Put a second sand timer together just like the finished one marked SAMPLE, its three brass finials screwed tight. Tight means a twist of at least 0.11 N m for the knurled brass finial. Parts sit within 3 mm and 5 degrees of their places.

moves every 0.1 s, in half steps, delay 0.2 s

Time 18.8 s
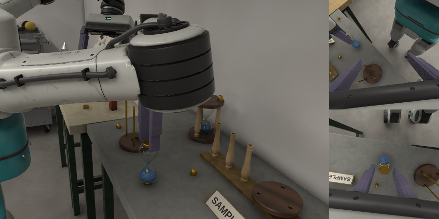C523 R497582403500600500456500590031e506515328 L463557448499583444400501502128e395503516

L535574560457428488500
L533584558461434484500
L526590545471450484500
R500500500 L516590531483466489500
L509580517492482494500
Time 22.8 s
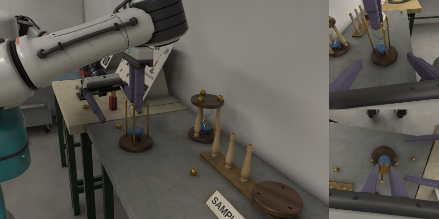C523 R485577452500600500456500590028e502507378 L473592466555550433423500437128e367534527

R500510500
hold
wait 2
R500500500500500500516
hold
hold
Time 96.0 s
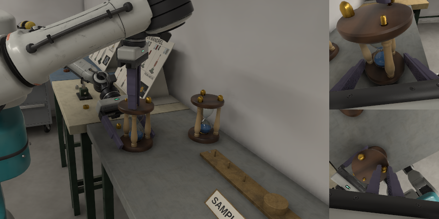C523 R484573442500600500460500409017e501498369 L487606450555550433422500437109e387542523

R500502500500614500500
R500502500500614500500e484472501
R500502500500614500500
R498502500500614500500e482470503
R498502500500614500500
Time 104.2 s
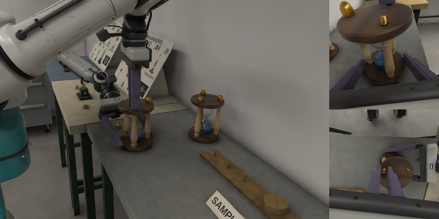C523 R484574441500600500486500599017e496489369 L487606450555550433422500437109e387542523

R500500500500614500500e474470507
R500500500500614500500
R500500500500606500510e472470509
R500500500500566500500
R500500500500524500500
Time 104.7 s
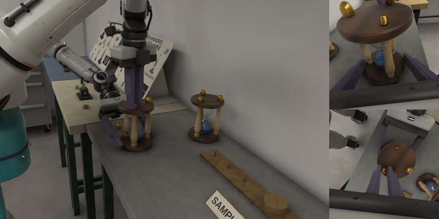C523 R484574441500600500579500561017e489481371 L487606450555550433422500437109e387542523

R500500500500504500500
hold
hold
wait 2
R500500500500450500500
R500500500500400500500e526526493
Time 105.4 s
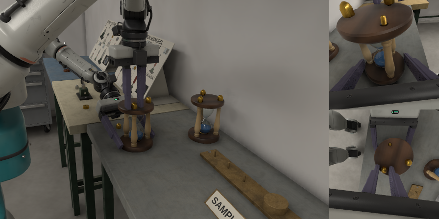C523 R484574441500600500585500552027e488480371 L487606450555550433422500437109e387542523

R500500500500384500500
R500500500500384500500
R500500500500382500500e522530495
R500500500500382500500
R500500500500382500500
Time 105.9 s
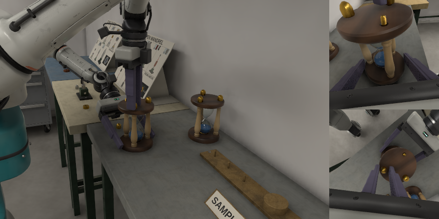C523 R484574442500600500511500599027e496488369 L487606450555550433422500437109e387542523

R500502500500382500500e518528499
R500502500500382500500
R500500500500382500500e512524501
R500500500500382500500
R500500500500382498500
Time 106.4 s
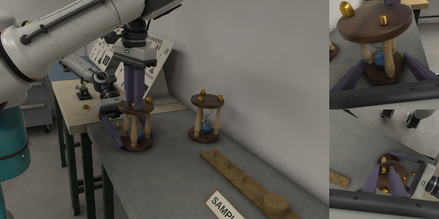C523 R484574442499600500415499553027e501496368 L487606450555550433422500437109e387542523

R500500500500382498500e510522503
R500500500500382500500
R500500500500382500500e508520502
R500500500500382500500
R500500500500382498500e506518504
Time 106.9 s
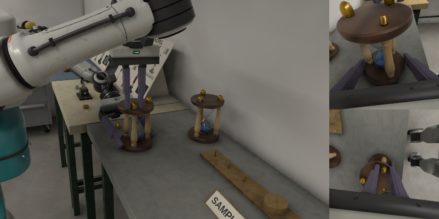C523 R484574442499600500415500447027e504503369 L487606450555550433422500437109e387542523

R500502500500382500500
R500500500500382500500e506518502
R500500500500382500500
R500500500500382500500e504516502
R500502500500382500500
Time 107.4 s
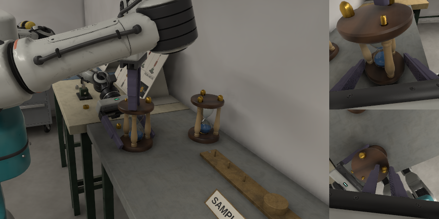C523 R484574442500600500510500401027e505509369 L487606450555550433422500437109e387542523

R500500500500382500500
R498500500500390500473e504514500
R498500500500432500500
R500500500500476500500
hold
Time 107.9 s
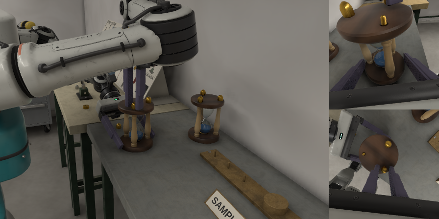C523 R484574441500600500591500459027e506512370 L487606450555550433422500437109e387542523

hold
hold
R500500502500508500500
R500500502500550500500
R500500500500594500500e496482496
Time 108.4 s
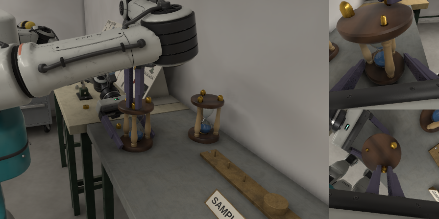C523 R484574441500600499592500461017e506512370 L487606450555550433422500437109e387542523

R500500500502614500500
R500500500500616500500
R500500502500618500500e494480500
R500500500500618500500
R500500500500618500500
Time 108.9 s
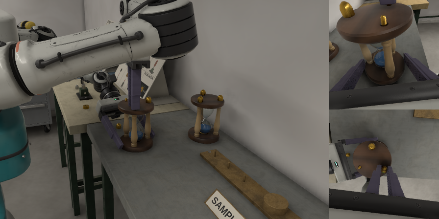C523 R484574442500600500516500401017e505508369 L487606450555550433422500437109e387542523

R500500500500618500500e494482500
R500500500500618500500
R500500500500618500500e490474499
R500500500500618500500
R500500500500618500500
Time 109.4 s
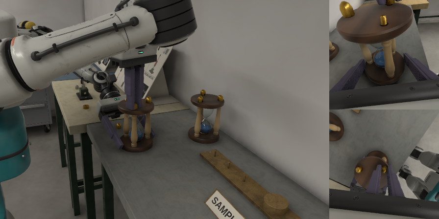C523 R484574442500600500419500442017e503503369 L487606450555550433422500437109e387542523

R500500500500618500500e488474501
R500500500500618500500
R498500500500618500500e486472501
R498500500500618500500
R498500500500618500500e484472503
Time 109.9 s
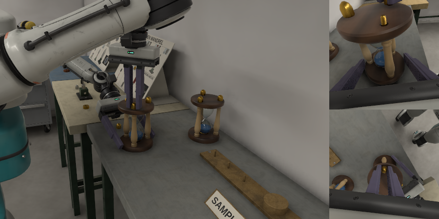C523 R484574442500600500412500548017e500496369 L487606450554550433422500437109e387543523

R500500500500618502500
R500500500500618502500e482470503
R498500500500618500500
R498500500500618500500
R500500500500618500500e474468505
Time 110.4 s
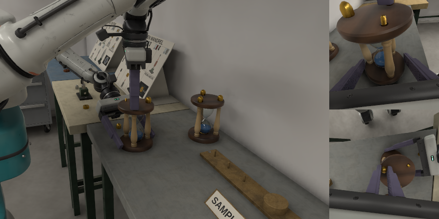C523 R484574441500600500504500600017e496488370 L487606450555550433422500437109e387543523

R500500500500618500500
R498500502500610500510
R500500502500570500500
R500500500500526500500e490490503
hold
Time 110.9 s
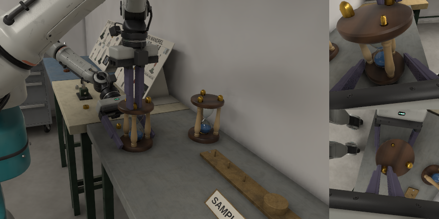C523 R484574441500600500585500553017e490481371 L487606450554550433422500437109e387543523

R500500500
hold
hold
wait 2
R500500500500450500500
R500500500500400500500e524526493
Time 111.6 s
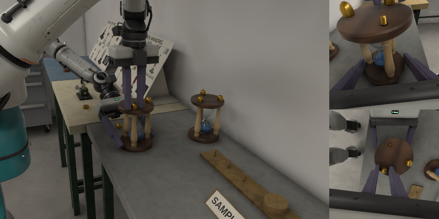C523 R484574442500600500586500552027e489481371 L487606450555550433422500437109e387542523

R502500500500384500500
R500500500500382500500
R500500500500382500500e522530495
R500500500500382500500
R500500500500382500500e518528497
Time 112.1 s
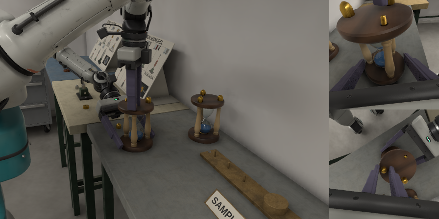C523 R484574442500600500499500600027e496489369 L487606450555550433422500437109e387542523

R500502500500382500500
R500500500500382500500e516528501
R500500500500382500500
R500500500500382500500e512522501
R500502498500382498500
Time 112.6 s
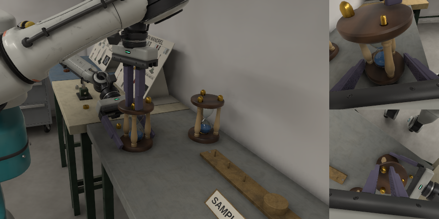C523 R484574442499600501410499543027e501497369 L487606450555550433422500437109e387542523

R500500500500382498500
R500500500500382500500e508522502
R500500500500382500500
R500500500500382500500
R500500500500382500500e506518504
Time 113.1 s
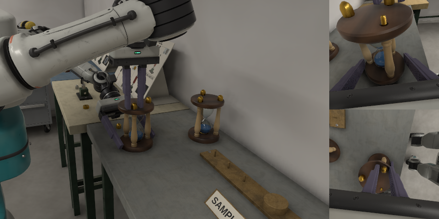C523 R484574442500600500422500438027e504503369 L487606450555550433422500437109e387542523

R500500500500382500500
R500500500500382498500
R500502500500382498500e504516502
R500502500500382500500
R500500500500382500500e504514502
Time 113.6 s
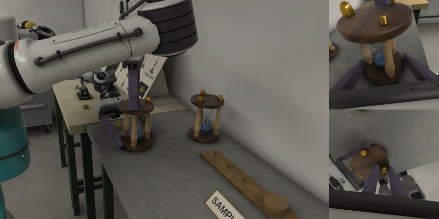C523 R484574442500600500522500402027e505509370 L487606450555550433422500437109e387542523

R500500500500382500500
R500500500500390500473
R500500500500432500500
R500500500500476500500
hold
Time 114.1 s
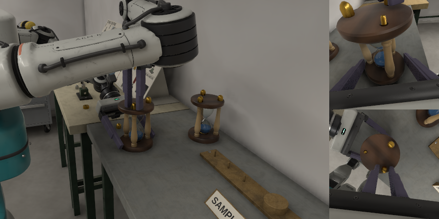C523 R484574442500600500592500462027e506513370 L487606450555550433422500437109e387542523

hold
hold
R500500500500508500500e498492500
R500500500500550500500e496484498
R500500500500594500500
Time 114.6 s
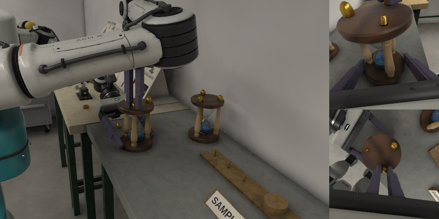C523 R484574441500600500592500461017e506513370 L487606450555550433422500437109e387542523

R500500500500614500500
R498500500500618500500e496482498
R500500500500618500500
R500500500500618500500e494480498
R500500500500618500500
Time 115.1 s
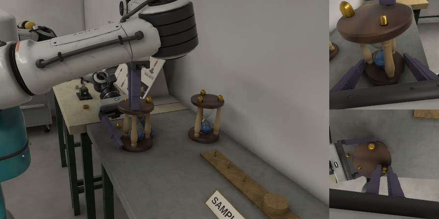C523 R484574441500600500516500401017e505509369 L487606450555550433422500437109e387542523

R500500500500618500500e494480498
R500500500500618500500
R500500500500618500500e492478500
R500500500500618500500
R500500500500618500500e490476499
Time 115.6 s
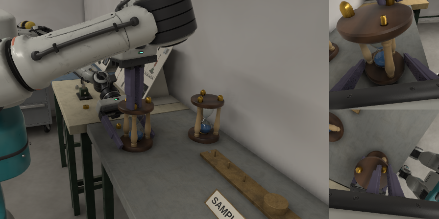C523 R484574441500600500418500442017e504503369 L487606450555550433422500437109e387542523

R500500500500618500500
R500500500500618500500e488474501
R500500500500618500500
R500500500500618500500e484472503
R500500500500618500500
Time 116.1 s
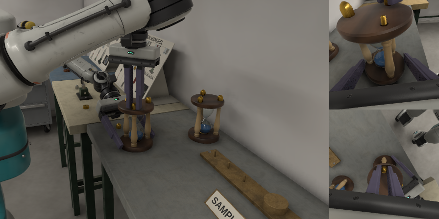C523 R484574441500600500412500548017e501497369 L487606450555550433422500437109e387542523

R498500500500618500500
R500500500500618500500e482470505
R500500500500618500500
R500500500500618500500e476468507
R500500500500618500500
